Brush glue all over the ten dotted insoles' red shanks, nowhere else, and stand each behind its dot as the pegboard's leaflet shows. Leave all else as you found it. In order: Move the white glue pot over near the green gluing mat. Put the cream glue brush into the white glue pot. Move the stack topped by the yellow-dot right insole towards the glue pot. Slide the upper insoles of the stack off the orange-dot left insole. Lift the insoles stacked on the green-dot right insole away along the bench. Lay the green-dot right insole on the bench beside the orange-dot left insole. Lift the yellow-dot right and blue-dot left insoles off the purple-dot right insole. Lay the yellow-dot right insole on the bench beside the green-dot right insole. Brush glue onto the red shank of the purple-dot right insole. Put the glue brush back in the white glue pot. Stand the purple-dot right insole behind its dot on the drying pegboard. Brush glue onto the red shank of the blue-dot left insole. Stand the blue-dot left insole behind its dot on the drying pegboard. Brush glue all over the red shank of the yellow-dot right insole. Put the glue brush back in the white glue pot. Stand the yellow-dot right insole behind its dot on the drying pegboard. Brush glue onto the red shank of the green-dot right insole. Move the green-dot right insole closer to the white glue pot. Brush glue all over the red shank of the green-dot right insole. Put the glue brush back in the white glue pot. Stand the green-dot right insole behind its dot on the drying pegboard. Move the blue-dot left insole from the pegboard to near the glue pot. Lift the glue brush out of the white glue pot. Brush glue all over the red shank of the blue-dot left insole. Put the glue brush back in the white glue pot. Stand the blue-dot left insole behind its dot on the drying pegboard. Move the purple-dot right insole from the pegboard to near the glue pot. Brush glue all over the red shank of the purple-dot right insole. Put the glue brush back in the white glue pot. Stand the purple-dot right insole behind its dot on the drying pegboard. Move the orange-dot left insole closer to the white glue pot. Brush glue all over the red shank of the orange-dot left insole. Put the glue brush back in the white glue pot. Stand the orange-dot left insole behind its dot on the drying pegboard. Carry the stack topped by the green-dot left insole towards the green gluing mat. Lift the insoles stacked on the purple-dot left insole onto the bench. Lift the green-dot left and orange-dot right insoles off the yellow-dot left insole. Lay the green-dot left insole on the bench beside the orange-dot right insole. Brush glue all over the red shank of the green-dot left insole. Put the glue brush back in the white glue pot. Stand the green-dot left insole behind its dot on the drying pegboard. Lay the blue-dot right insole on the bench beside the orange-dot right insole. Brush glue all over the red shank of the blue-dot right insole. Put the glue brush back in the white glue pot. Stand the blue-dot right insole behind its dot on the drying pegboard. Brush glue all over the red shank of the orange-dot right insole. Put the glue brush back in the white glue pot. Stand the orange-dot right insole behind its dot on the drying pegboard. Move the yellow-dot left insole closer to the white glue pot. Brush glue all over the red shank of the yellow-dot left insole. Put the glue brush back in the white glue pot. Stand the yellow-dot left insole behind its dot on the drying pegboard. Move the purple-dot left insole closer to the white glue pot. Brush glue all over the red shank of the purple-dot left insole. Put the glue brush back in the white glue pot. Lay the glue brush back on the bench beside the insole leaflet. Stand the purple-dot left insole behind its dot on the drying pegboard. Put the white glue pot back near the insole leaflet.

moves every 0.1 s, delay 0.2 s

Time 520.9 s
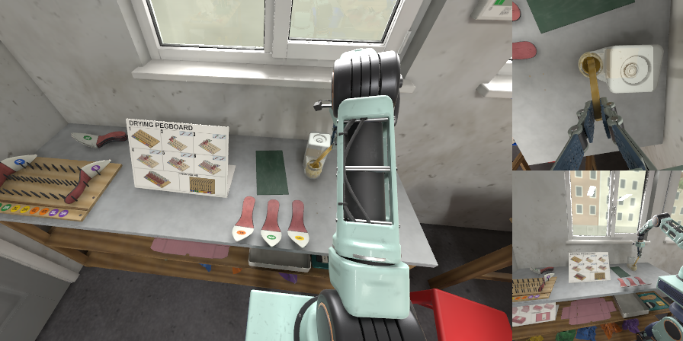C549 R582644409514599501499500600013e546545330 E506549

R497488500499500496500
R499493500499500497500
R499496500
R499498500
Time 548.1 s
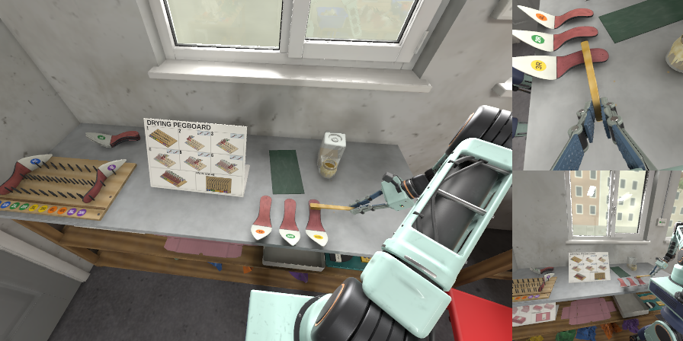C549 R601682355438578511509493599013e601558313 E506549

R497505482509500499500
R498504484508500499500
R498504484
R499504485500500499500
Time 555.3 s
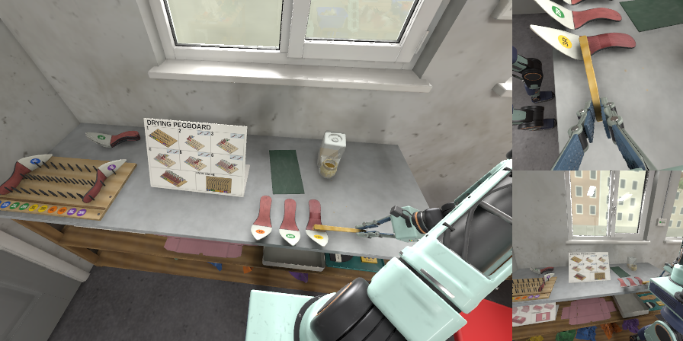C549 R604686335447582524508477597013e607549299 E506549

R465498505
R461500505
R476502503
R498502500
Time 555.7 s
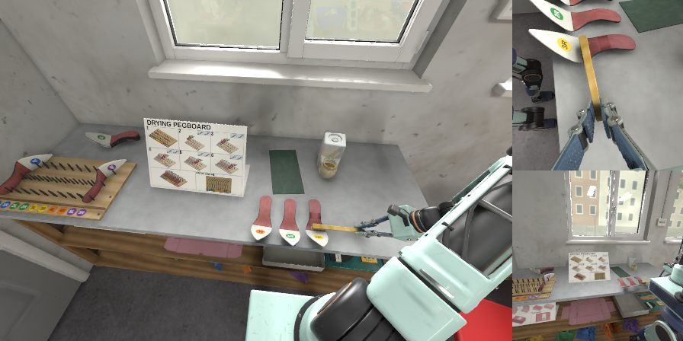C549 R598685335449582524509478597013e604546300 E506549

R513501498
R519500498
R519500498500500499500
R519500497
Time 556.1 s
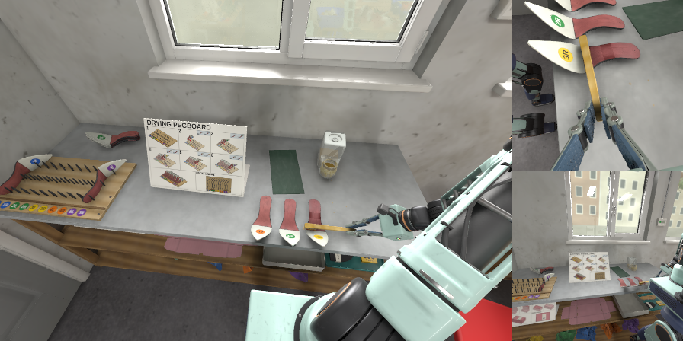C549 R594685336448582524509478597013e604546300 E506549

R521500497
R521500497500500499500
R513500498
hold
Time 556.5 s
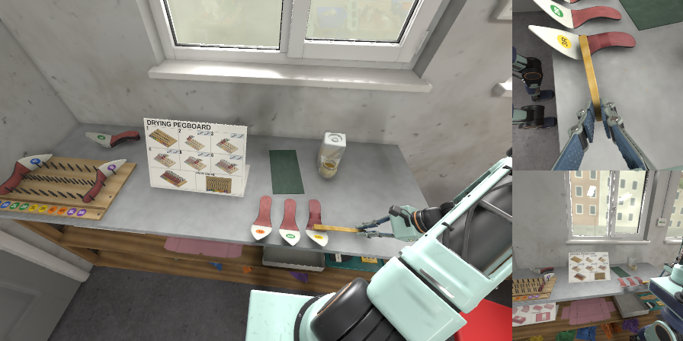C549 R603685335449583524509478597013e606548299 E506549

hold
R489499502
R478497503
R467498505
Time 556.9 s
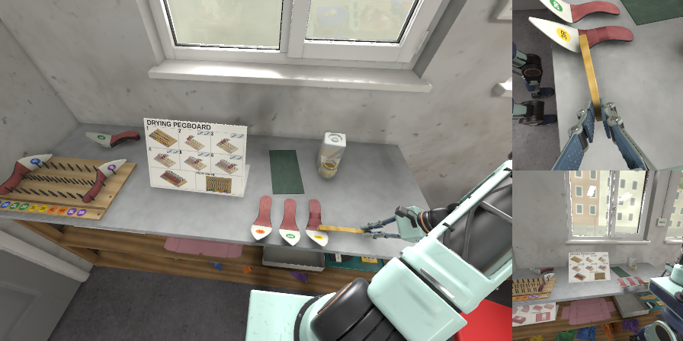C549 R606685334450583524509478597013e607548299 E506549

R463500505
R478502503
R497502500
R512501498
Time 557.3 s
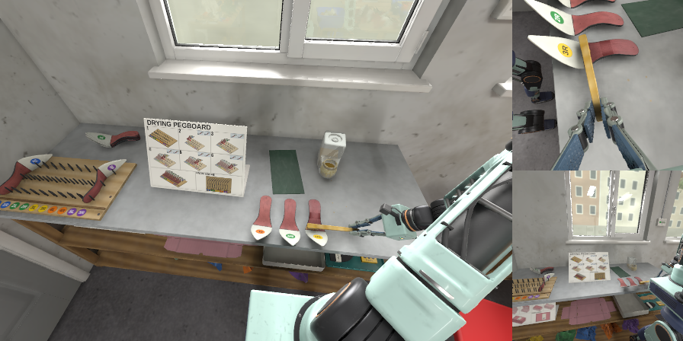C549 R594685336450583524509478597013e603544300 E506549

R519501497
R520500497500500499500
R520500498
R523500498500501499500
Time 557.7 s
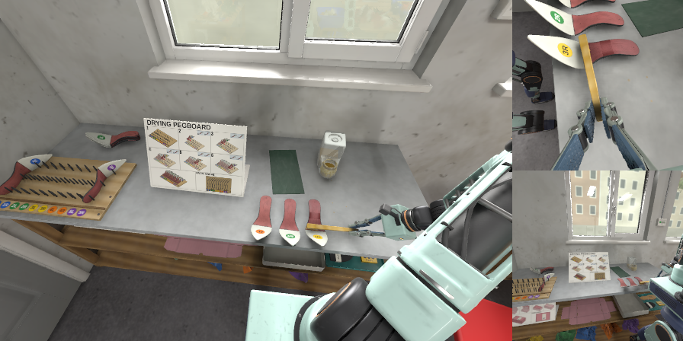C549 R597685335450583523509478597013e604546300 E506549

R522500497
R503498499
R481497503
R465498505
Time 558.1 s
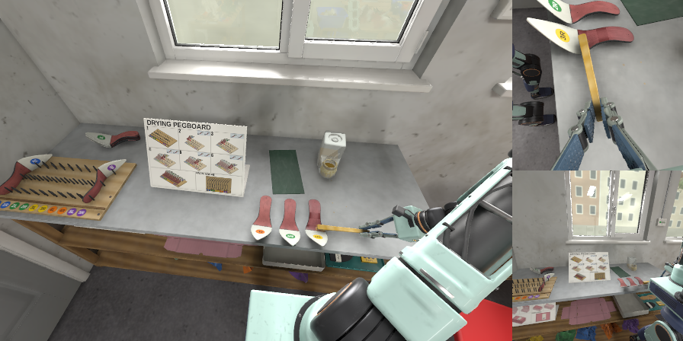C549 R606685334451584524509478597013e606548299 E506549

R461500505
R477501503
R497502500500500500500
R512501499
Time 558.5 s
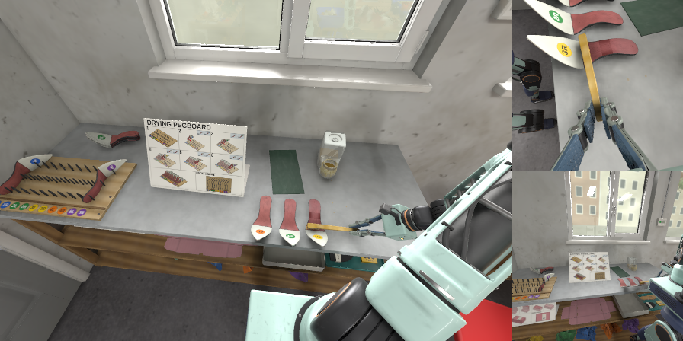C549 R596685336451584524509478597013e602544300 E506549

R518501498
R520500497500500499500
R520500497
R523500497
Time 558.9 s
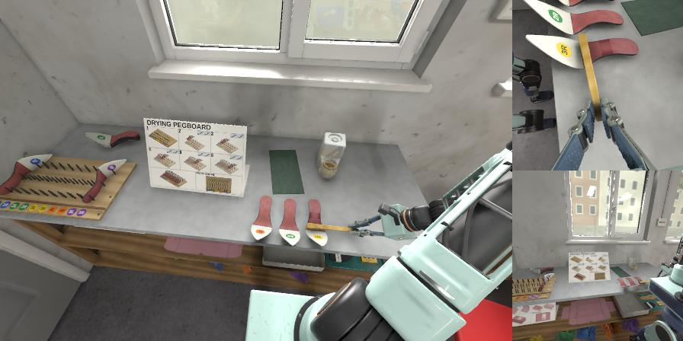C549 R596685336451584524509478597013e603545300 E506549

R522500497
R503498499500500499500
R481497503
R465498505
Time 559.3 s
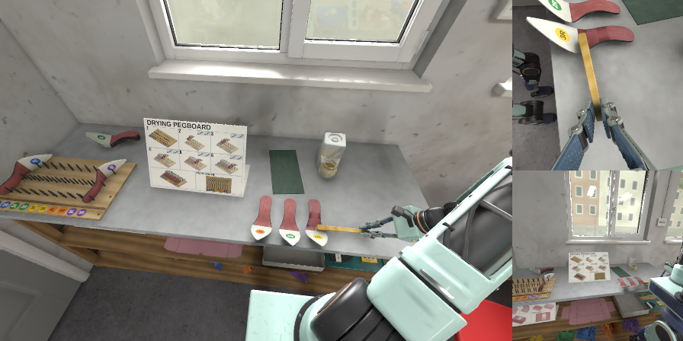C549 R606685334452584524509478597013e606547299 E506549

R461500505
R477502503
R497502500
R512502498
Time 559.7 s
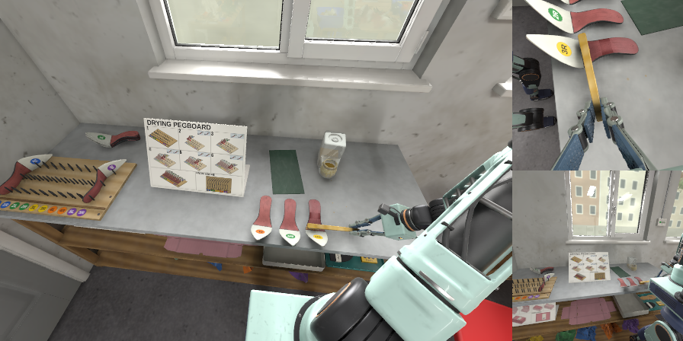C549 R596685336453585524509477597013e602543299 E506549

R518501498
R520500498500501499500
R520500497
R523500496500500499500
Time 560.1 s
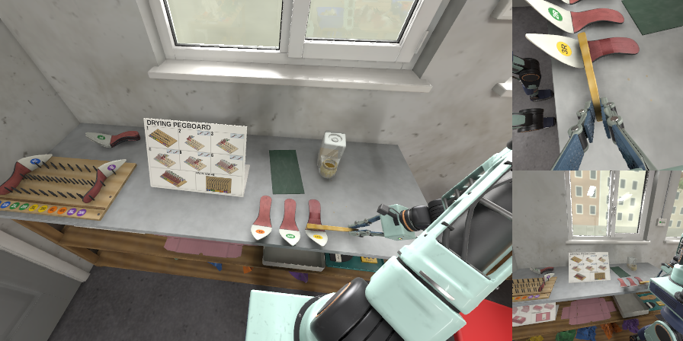C549 R596685336452585524509478597013e603544300 E506549

R522500497
R504498500
R482496503
R465497505
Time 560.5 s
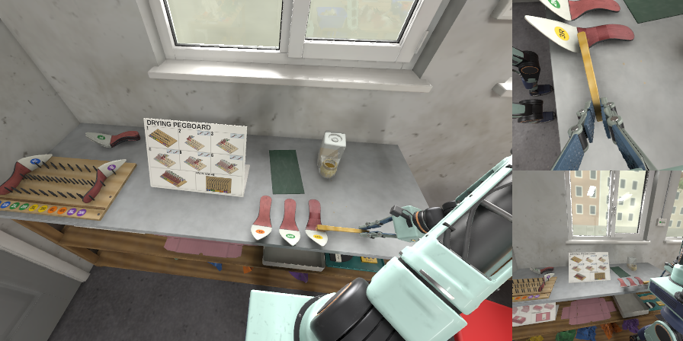C549 R606685334454585524509477597013e605546299 E506549

R460500505
R477502503
R498503500500500500500
R512502499
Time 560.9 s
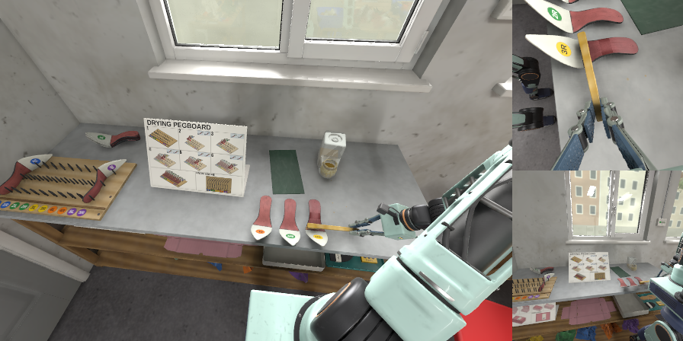C549 R593684336454586524509477597013e601542299 E506549

R518500498
R520500497
R520500497500500499500
R523500497
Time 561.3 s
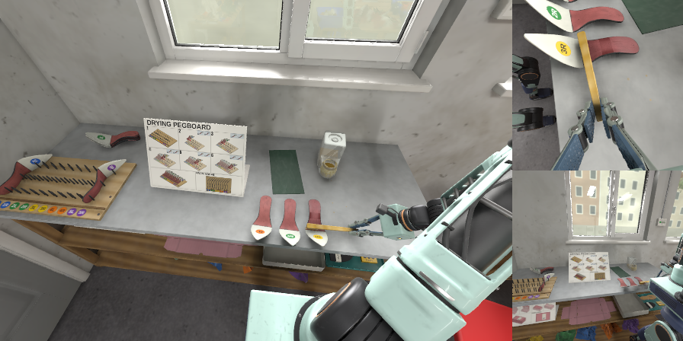C549 R596685336454586524509477597013e602543299 E506549

R522500497
R503498499
R481497502500501499500
R465498505
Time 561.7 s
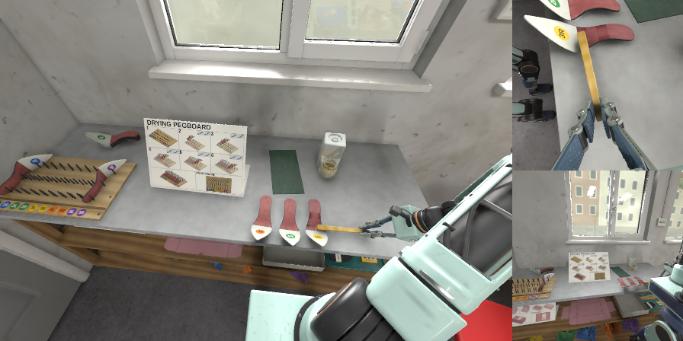C549 R606685334455586524509477597013e605545299 E506549

R461500505
R477501503
R497502501
R512502499
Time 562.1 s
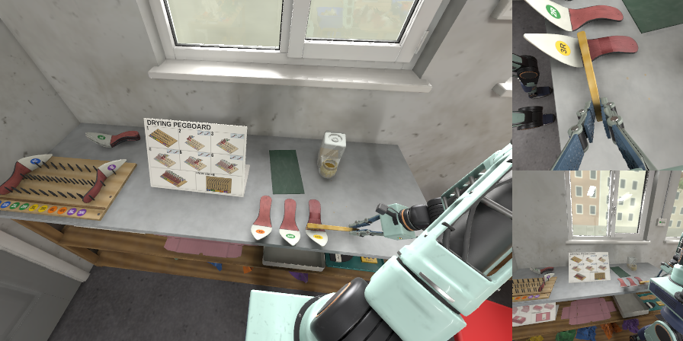C549 R594685336456587525509477597013e601541299 E506549

R519501497500500500500
R520499497
R520500497500500499500
R523501497
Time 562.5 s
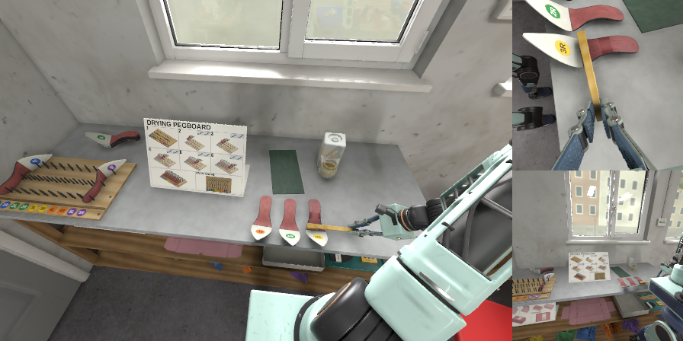C549 R596685335456586524509477597013e602542299 E506549

R522500497
R504498500
R481497503
R464498505e485488506
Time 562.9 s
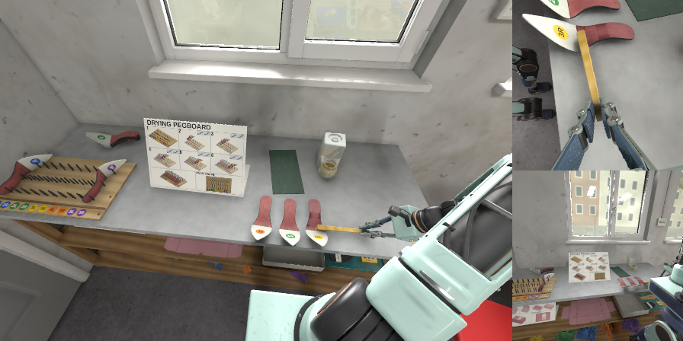C549 R606685334456587524509477597013e604544298 E506549

R461500505e486490506
R477502503499500500500e494495503
R499502500e500500501
R512501498500500500500
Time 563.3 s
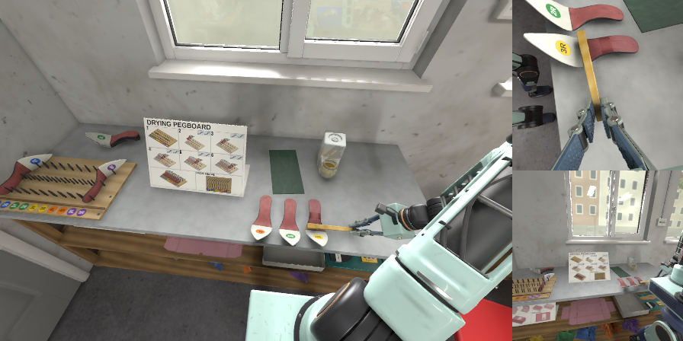C549 R593684336457587524509477597013e600541300 E506549

R518501498
R520500498
R520500497500500499500
R521500497
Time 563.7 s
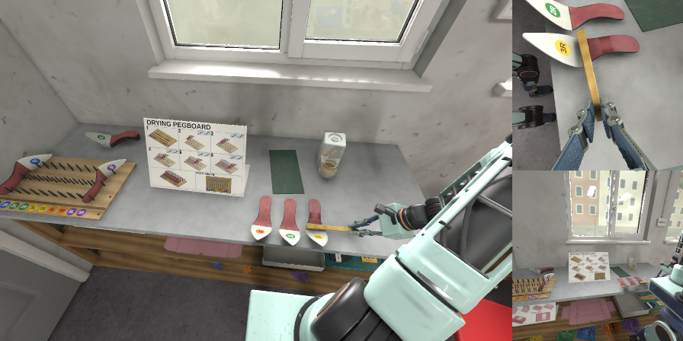C549 R596685336457587524509478597013e600541300 E506549

R521500497
R512500498
R504500500
hold
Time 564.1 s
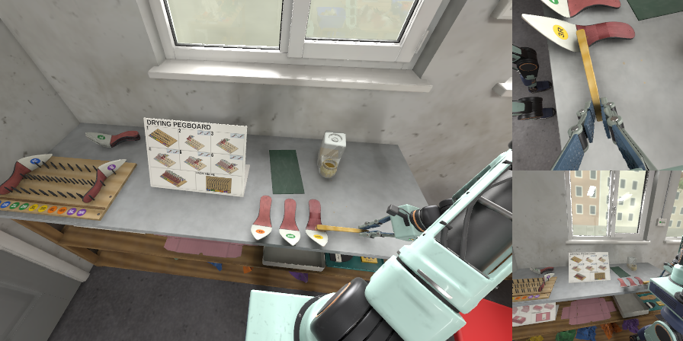C549 R605685334458587524509478597013e603544299 E506549

hold
R500492501
R499486504499500502500
R497487511496500508500
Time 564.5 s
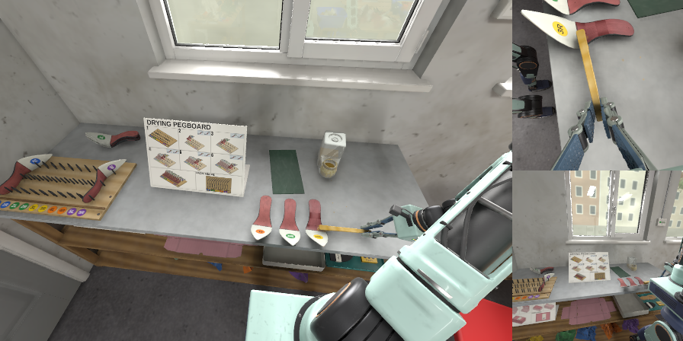C549 R606685334458587524509478597013e603544299 E506549

R495492519494499513500
R494496523494498515500
R494497524494498516500
R495498523494499516500
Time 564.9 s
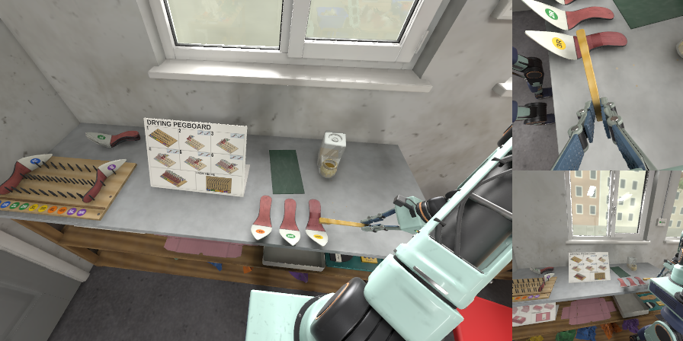C549 R606680338451585521510482598013e601545303 E506549

R495498523494499515500
R495498519495499513500
R496499514496499510500
R497500507
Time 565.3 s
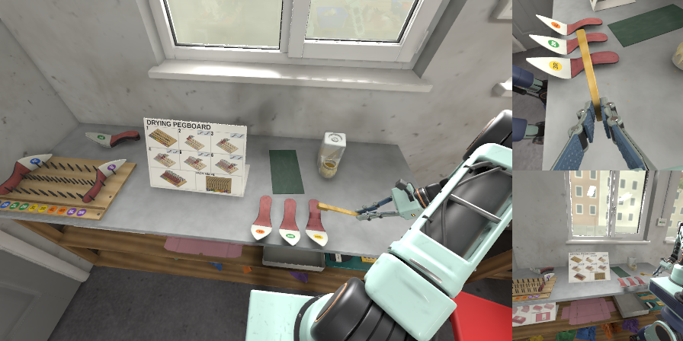C549 R603678349430571510510496599013e605561311 E506549

R499500502500500502500
hold
hold
R500494507500500496500
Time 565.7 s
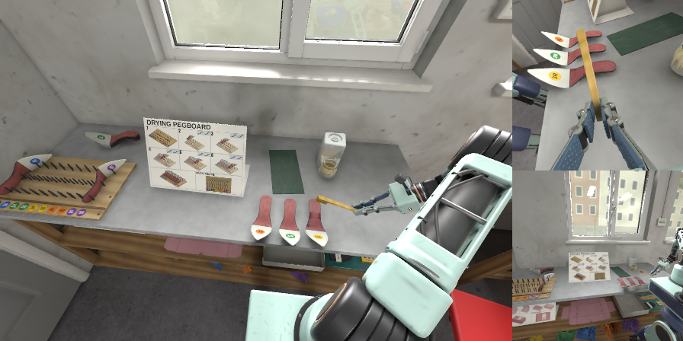C549 R601678353424564506509501600013e607569313 E506549

R500485514500500492500
R500476522500499487500
R501470528500498484500
R501466531500497482500
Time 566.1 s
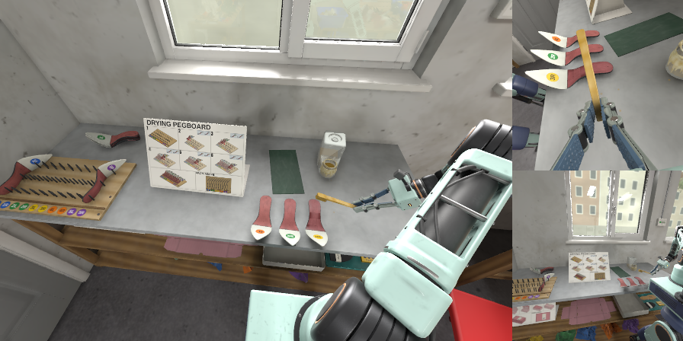C549 R601676355426567506509501600013e603564314 E506549

R501465532500497482500
R501466531499498482500
R501466531499498482500
R501466532500498482500
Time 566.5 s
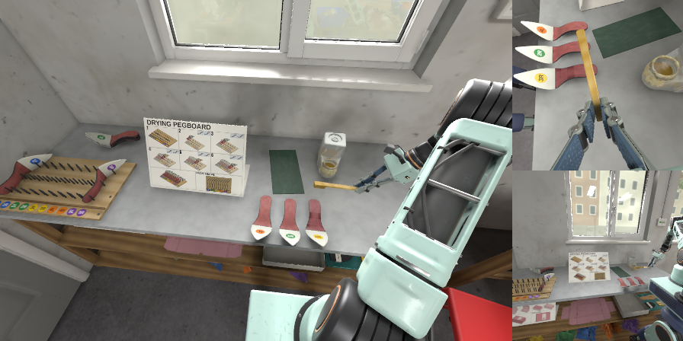C549 R602661369447585504505498600013e589548317 E506549

R501466531500498482500
R501466531499498482500
R501466531498497482500
R501466531498497482500
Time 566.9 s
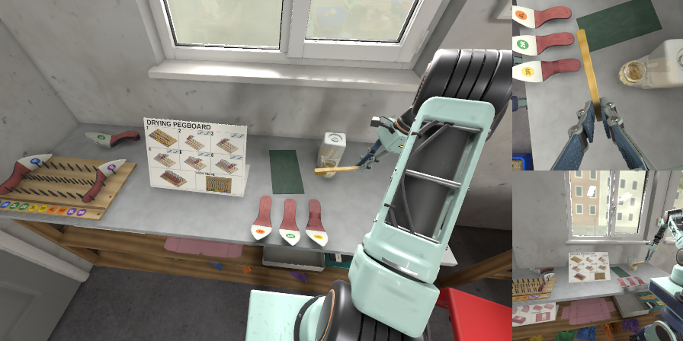C549 R602646383472596503501498600013e573539319 E506549

R500467530499498483500
R500473524499498486500
R500482517499498490500
R501492509
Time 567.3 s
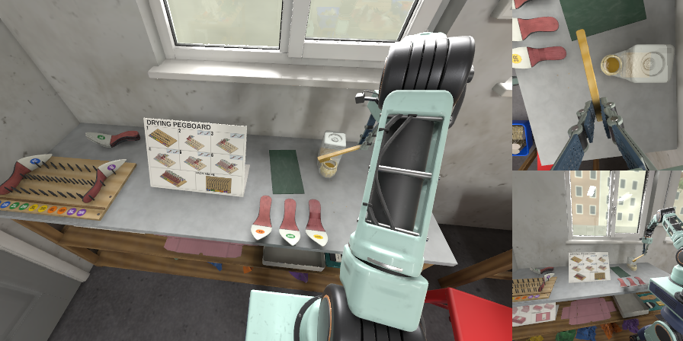C549 R602631396499600500497500600013e561538322 E506549

R501498502500500499500
hold
hold
R498500502500500495500
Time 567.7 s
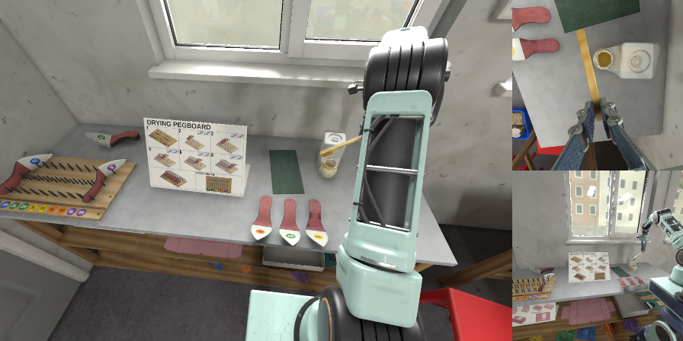C549 R602626401508600499495501600013e557540324 E506549

R497501505500500490500
R495501507501500486500
R496500508501500484500
R495499508500500482500
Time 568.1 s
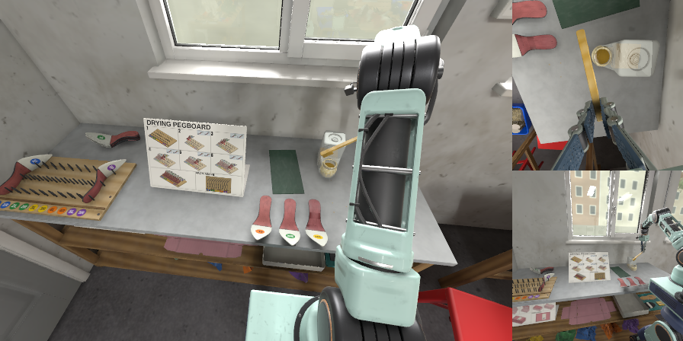C549 R602626402515599500496501600013e554539325 E506549

R494500508500500482500
R494500509501500482500
R495500509501500482500
R495500509501500482500
